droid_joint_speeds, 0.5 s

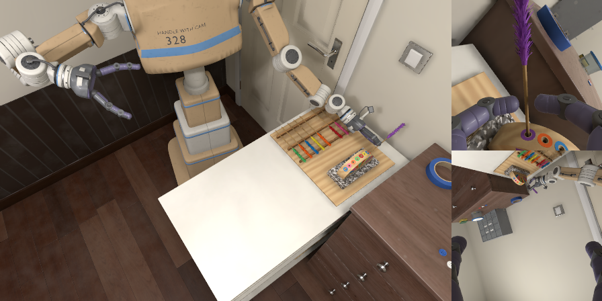R joints 74 67 -28 103 -72 39 6, 404 -251 491, 28 88 -38, -85 41 33, 126, tips 0 -74 146, 0 74 147. L joints 51 4 95 34 -23 -14 72, 634 567 101, 88 40 -26, 44 -44 79, 14, tips 0 16 130, 0 -15 130. Torso joints 587. Base. Camera 1042 -173 1062, -52 15 -84, 33 94 -4

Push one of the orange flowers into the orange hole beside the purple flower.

[0.01, 0.00, 0.00, 0.00, 0.00, 0.00, 0.00, 0.00, 0.000, 0.000, 0.000, 0.000, 0.000, 0.000, -0.29, -0.18, -0.72, 0.52, 0.09, -0.02, 0.80, 0.89, 0.000, 0.000, 0.000, 0.000, 0.000, 0.000, -0.001, 0.000, 0.000, 0.000]
